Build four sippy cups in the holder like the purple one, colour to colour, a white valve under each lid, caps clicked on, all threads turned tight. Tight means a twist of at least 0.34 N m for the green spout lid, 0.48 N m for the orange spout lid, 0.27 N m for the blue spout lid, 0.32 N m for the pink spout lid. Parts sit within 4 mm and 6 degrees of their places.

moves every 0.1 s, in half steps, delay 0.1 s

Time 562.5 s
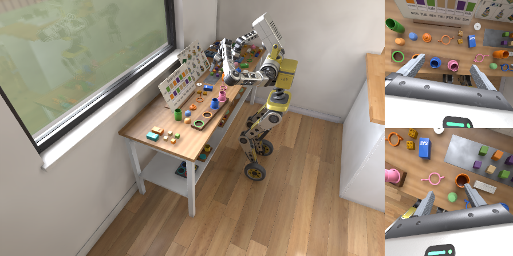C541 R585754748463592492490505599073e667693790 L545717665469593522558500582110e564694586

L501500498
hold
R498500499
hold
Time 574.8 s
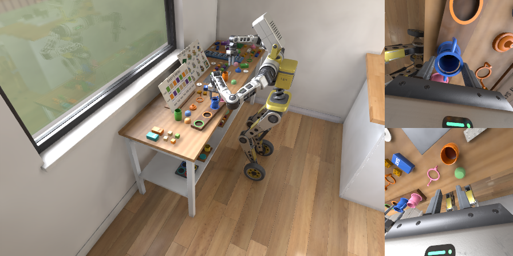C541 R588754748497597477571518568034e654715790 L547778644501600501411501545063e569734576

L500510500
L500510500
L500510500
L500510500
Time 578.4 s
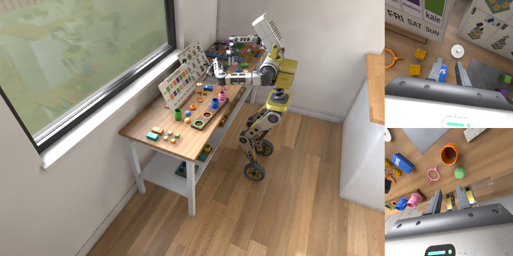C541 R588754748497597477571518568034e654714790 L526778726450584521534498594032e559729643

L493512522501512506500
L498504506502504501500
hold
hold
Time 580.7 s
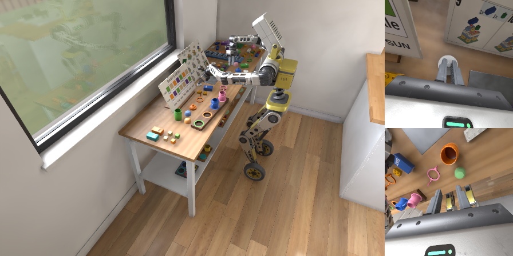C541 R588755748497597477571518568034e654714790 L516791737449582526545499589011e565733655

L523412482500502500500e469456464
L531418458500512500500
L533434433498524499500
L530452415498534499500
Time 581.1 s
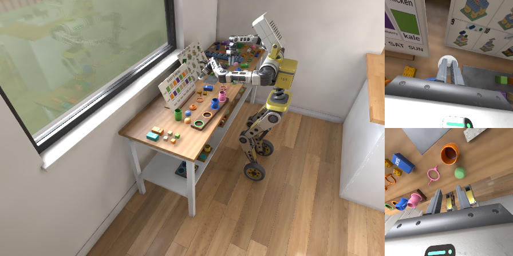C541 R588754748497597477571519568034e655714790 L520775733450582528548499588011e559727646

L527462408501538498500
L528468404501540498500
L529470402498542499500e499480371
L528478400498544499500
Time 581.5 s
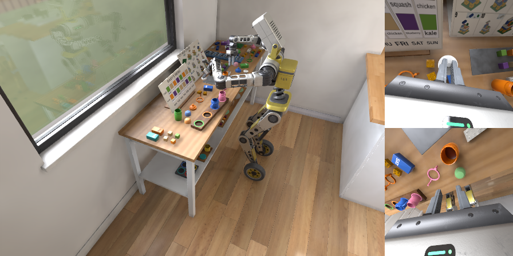C541 R588754748497597477571519568034e655714790 L527765713459582541570499571011e554724619

L528484400498544499500
L529490398501544498500
L529492398501544498500
L530498396500544500500
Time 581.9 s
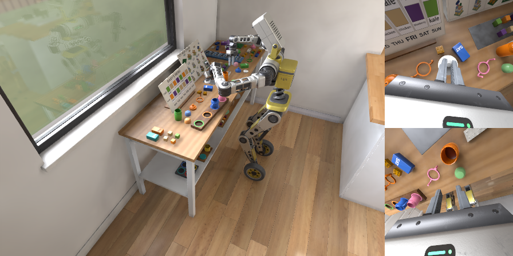C541 R588754748497597477571519568034e655715790 L533761691475582552589499545011e559721592

L530502396500544500500
L530504396500544500500
L530506396498544499500
L530510396499542497500
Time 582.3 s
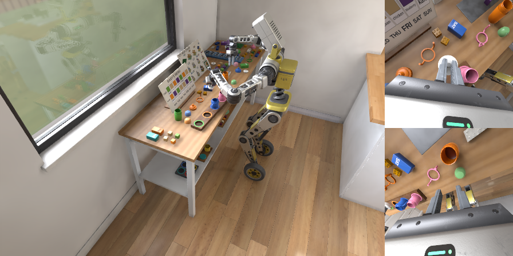C541 R588754748497597477571519568034e655715790 L540761668493582557599499514011e571720570

L526510403501540498500
L520510423500532500500
L513508449500522500500
L506504475
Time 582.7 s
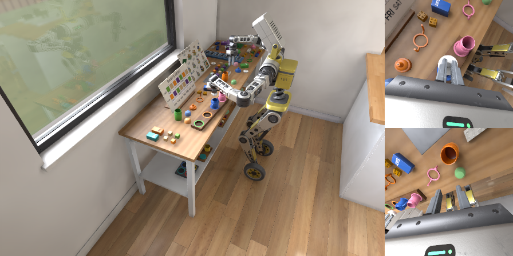C541 R588754747497597477571518568034e655714790 L546762648510582557599499485011e583717559

L501502491
hold
L500500500
hold
L500500500500502500500
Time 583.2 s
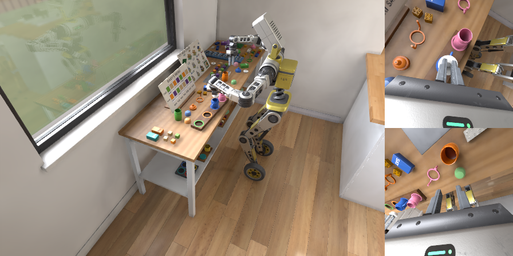C541 R588754748497597477571518568034e654714790 L547763645512582556598499481011e585717557

hold
L500500500500500500500
L500502500
L501518503
L502534504
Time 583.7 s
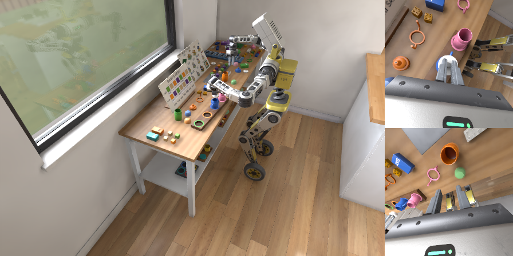C541 R588754748497597477571518568034e654714790 L547763644512582556598499480011e585717557

L501538503
L500536500
L500530500
L500522500
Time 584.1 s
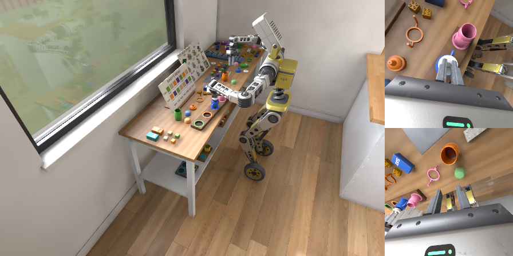C541 R588754748497597477571518568034e654714790 L547772645513582556598499480011e584718558

hold
L500504500500500500516
hold
hold
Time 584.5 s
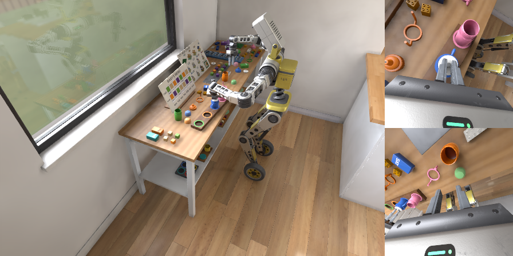C541 R588754748497597477571518568034e654714790 L547774645513582556598499480024e584718558

hold
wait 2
R489520491504488500500 L497480486
R476540482511476502500 L494460472
R462558474515464502500 L493456470
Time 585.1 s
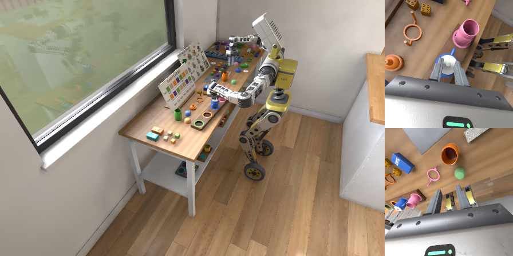C541 R587756747497598478568518571034e653715789 L547772644513582556598499480027e585718558

R453572470519456503500 L494464475
R449576468521454504500 L495480485
R451570469519458503500
R463556476515466502500
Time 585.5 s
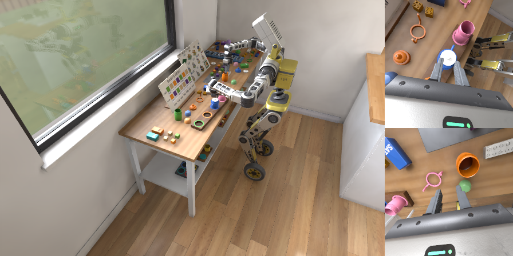C541 R577773740501600493539506592034e636721780 L546765639513582556598499480027e588716555

R475538484511476502500
R488518492505488503500
hold
hold
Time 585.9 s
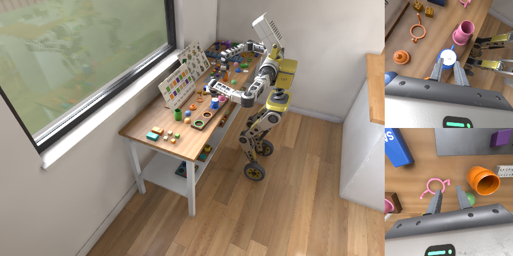C541 R572780737500600500525500597034e631723777 L546765639513582556598499480027e588716555

hold
hold
R498518499e497498498
R497536501501500498500e494510494
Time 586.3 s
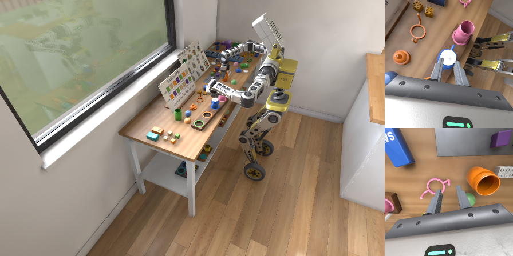C541 R572781737499600500525500597034e631723777 L546765639513582556598499480027e588716555

R499548502e497522493
R502552501e500524496
R502544501
R500530500
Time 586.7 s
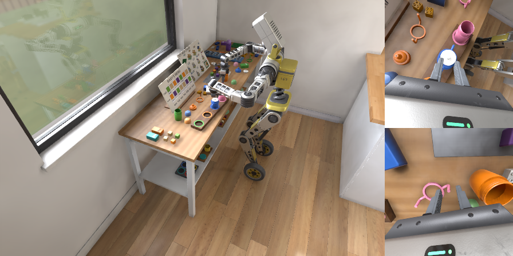C541 R572791737500600500525500597034e631726776 L546765639513582556598499480027e588715555

R500514500 L500498500
hold
hold
R500500500500500500466
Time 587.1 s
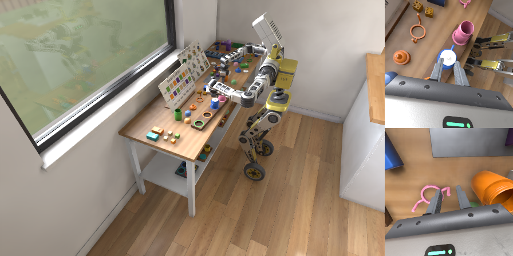C541 R572793737500600500525500597034e631728776 L546765639513582556598499480027e588716555

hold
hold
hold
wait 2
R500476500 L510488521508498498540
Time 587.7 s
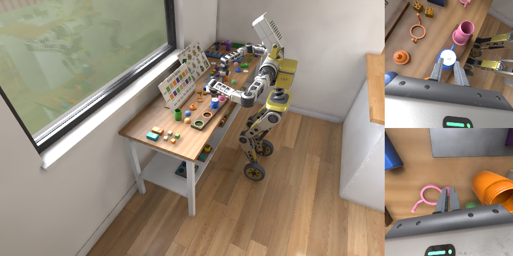C541 R572794737500600500525500597006e631728776 L546765639513582556598499480027e588716555

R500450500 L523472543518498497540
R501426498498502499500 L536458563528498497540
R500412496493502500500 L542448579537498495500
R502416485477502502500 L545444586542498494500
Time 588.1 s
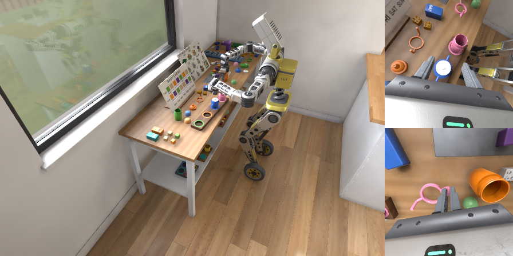C541 R572784737500600500525500597008e631724777 L550759647513574566598499481078e589715555

R505430473460502503500e525486521 L549444588543498492500
R508450465448504503500 L549444588542498494500e486508508
R507460462444504502500 L549444588542496494500e480504513
R509466463444504502500 L549446588545496493500e473510521
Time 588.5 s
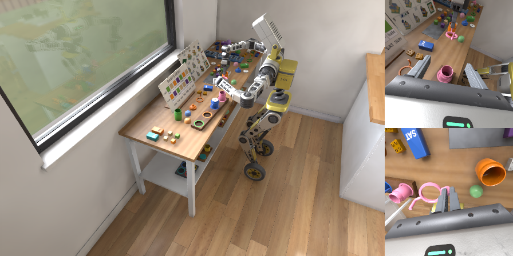C541 R573768731498596473527526593006e637721781 L561747667515549586598500483084e587717556

R508468465443504504500 L547450587545498493500e465522525
R508466465443504504500 L546452584542498494500e459536535
R507464467444504502500 L543456577538496493500e460558544
R509462468444504502500 L532466561529496495500
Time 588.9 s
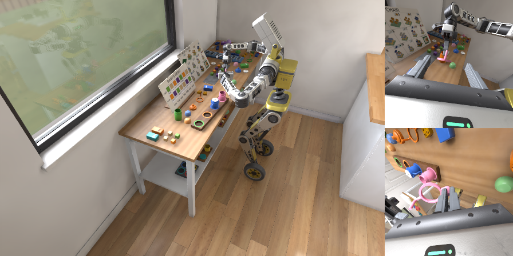C541 R575759722494573431528567568006e646730785 L573734688515514598599500485084e577725565

R509462468443506504500 L522476540523498498500
R509460468443506504500 L513488520513500499500
R509460470444504502500
R508462472446504503500 L500500500
